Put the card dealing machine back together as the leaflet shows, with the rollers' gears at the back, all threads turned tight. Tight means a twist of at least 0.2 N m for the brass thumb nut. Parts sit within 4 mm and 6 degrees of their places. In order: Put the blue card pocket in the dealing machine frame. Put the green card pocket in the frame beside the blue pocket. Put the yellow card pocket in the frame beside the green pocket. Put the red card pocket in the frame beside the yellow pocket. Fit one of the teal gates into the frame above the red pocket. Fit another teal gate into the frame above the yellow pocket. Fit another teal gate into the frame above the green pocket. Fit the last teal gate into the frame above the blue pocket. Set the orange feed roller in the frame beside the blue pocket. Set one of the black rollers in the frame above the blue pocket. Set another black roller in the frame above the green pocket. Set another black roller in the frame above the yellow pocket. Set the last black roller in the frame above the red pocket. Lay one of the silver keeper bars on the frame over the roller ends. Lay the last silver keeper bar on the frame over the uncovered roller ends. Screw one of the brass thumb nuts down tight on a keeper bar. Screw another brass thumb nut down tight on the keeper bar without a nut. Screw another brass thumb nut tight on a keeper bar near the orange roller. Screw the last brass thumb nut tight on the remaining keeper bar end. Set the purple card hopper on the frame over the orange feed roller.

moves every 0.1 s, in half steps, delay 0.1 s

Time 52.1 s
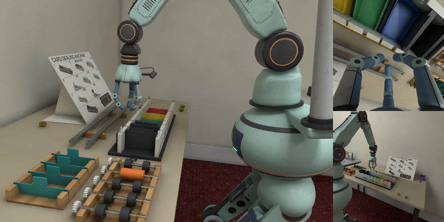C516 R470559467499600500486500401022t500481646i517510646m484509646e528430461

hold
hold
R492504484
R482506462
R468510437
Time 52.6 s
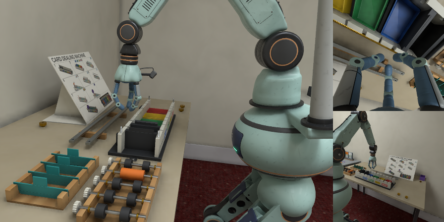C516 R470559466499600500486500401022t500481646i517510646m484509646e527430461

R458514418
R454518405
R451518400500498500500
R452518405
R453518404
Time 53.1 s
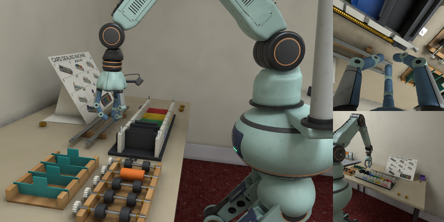C516 R459563444500600501487501401022t500481646i517510646m484509646e520438451

R453518404
R452518405498498501500
R452516405
R457514413
R468512433
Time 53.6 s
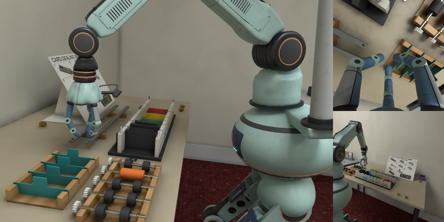C516 R446567418500600501488501401022t500481646i517510646m484509646e511450438

R479510457
R488504479
hold
hold
hold
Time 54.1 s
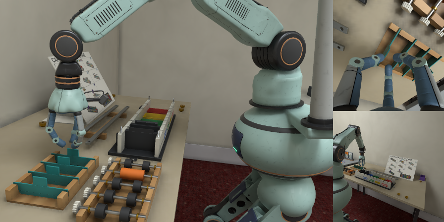C516 R441569407500600501488501401022t500481646i517510646m484509646e509457432

R503506505
R506514508499500498500
R504522507
R502526503
R501528502
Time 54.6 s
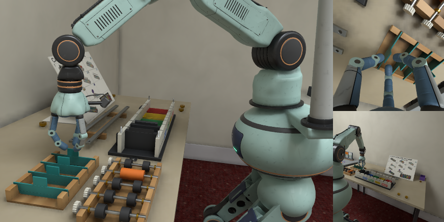C516 R442573408500600500488500401022t500481646i517510646m484509646e508458433

R500524500
R500514500
hold
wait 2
Rt500505500i497498500m504498500
hold
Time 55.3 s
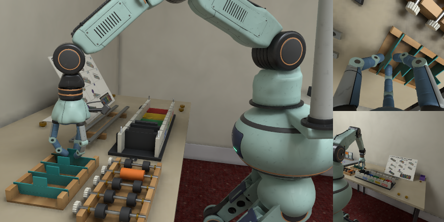C516 R442577409500600500488500401022t500481646i517510646m484509646e507461432

Ri497498500
Rt500505500i496498500m504498500
Rm504498500
Rt500504500i496498500m504498500
Rt500505500i496498500m504497500
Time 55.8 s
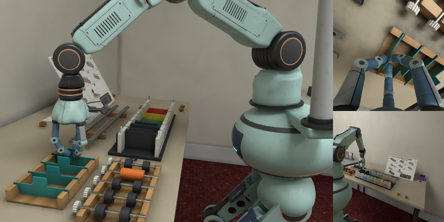C516 R442577409500600500488500401011t500488646i513507646m489507646e507461432

Rt500499500i496498500m499500500
Rt500499500i496497500
Ri496497499
Ri495497500
Rt500505498i495497497m505497498
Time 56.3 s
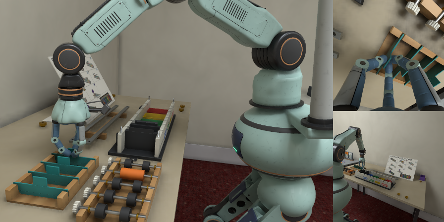C516 R442577409500600500488500401006t500488647i508505647m490506647e507461432

Rt500513493i486491490m515491491
Rt500520488i479486482m523486483
Rt500521487i477485480m524486481
hold
hold
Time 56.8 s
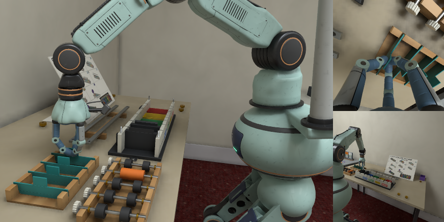C516 R442577409500600500488500401000t500491646i504504645m494504645e507461432

R500480500
R499460503
R501442509
R504434521
R511438546
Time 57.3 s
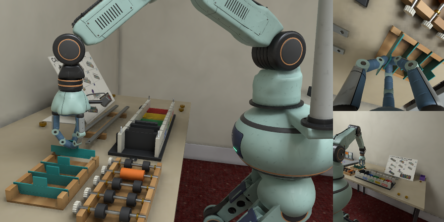C516 R442570409500600500488500401000t500491646i504504645m494504645e509456434

R515452569
R517468584
R520480595
R523488600503500501500
R522494603
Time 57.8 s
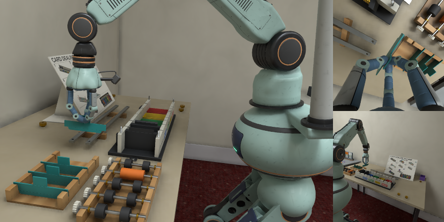C516 R446558428500600500488500401000t500491646i504504645m494504645e515444444

R523496604
R524498606
R529496606
R531496602
R536498601503500501500
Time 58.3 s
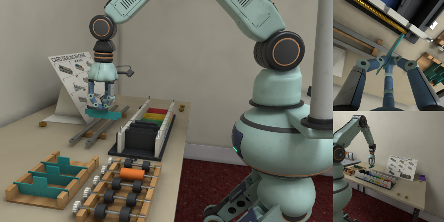C516 R453557456500600500488500401000t500491646i504504645m494504645e520438457

R538498602
R542496599
R547496596502500499500
R550498594
R553498595
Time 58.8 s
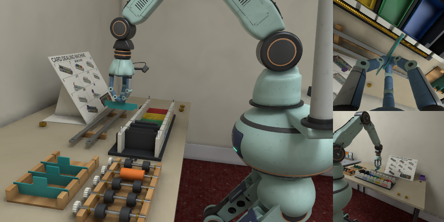C516 R462556481499600501488501401000t500491646i504504645m494504645e526433468

R556496592
R558498588504500499500
R563498588
R564496587
R563496588
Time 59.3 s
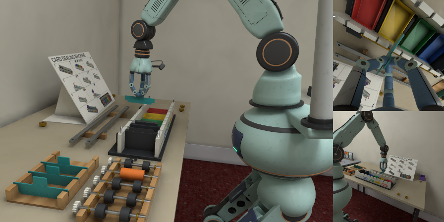C516 R479555509499600502488502401000t500491646i504504645m494504645e533430478

R564500587
R563502585502502499500
R558506577
R541514555
R522520533
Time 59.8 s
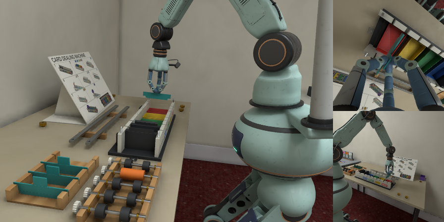C516 R496556531499600503487502401000t500491646i504504645m494504645e539429488

R509514513
hold
hold
hold
hold
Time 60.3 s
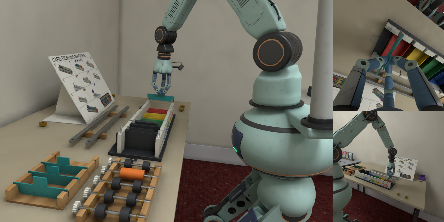C516 R499558536499600503487503401000t500491646i504504645m494504645e539431491

R497508499503498501500
R497518499504498499500
R497522499
R499522498
R500524500
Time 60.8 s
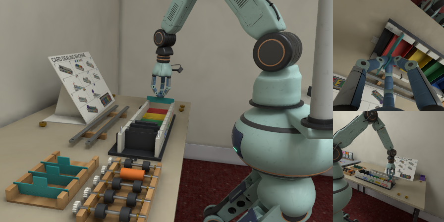C516 R498561536500600505488505401000t500491646i504504645m494504645e537432492

R500524500
R500522500
R500520500
hold
hold
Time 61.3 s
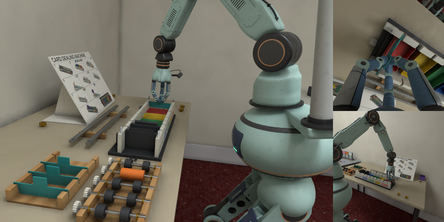C516 R498568536500600505488505401000t500491646i504504645m494504645e535435494

R500500500
hold
Rt500515492i483489487m517490488
Rt500505497i494496496m506496496
Rt500499500i501500500m499500500
Rt500497500i503501500m497501500
Rt500496500i504502500m496502500
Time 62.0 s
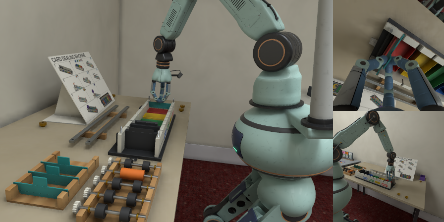C516 R498568536500600505488505401002t500489646i505505646m493505645e535435494

Rt500492500i509505501m493504501
Rt500492500i510505501m493504501
Rt500496500i507503501
hold
hold
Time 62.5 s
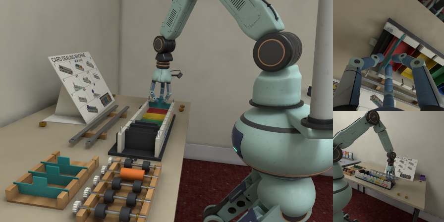C516 R498568536500600505488505401021t500480646i515510646m485509646e535435494

hold
hold
R500498500
R500482500
R499462496
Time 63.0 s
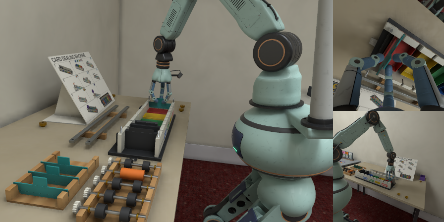C516 R498568536500600505488505401022t500481646i516510647m484510646e535435494

R491450475
R480452451
R470470429
R463486412497500499500
R459500402
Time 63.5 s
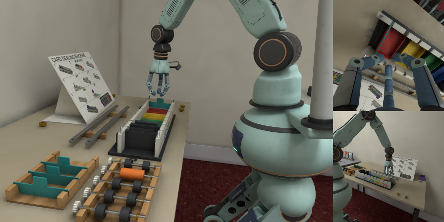C516 R494557526499600506488505401022t500481646i516510647m484510646e538428486

R457506399
R456508397
R456508397497500499500
R457508399
R458508401
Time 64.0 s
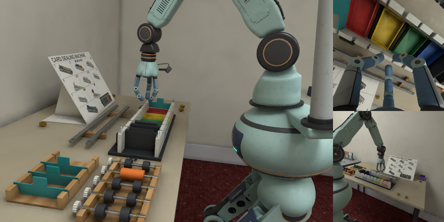C516 R483558499500600504488504401022t500481646i516510647m484510646e533428474

R457508399497500502500
R457508399
R457508399
R457508399497500499500
R457506399
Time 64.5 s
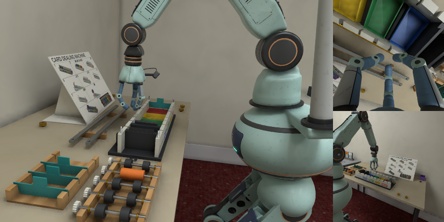C516 R472560471500600504488504401022t500481646i516510647m484510646e527430463

R458508401
R457508399497500502500
R459508398
R457506399
R457508399
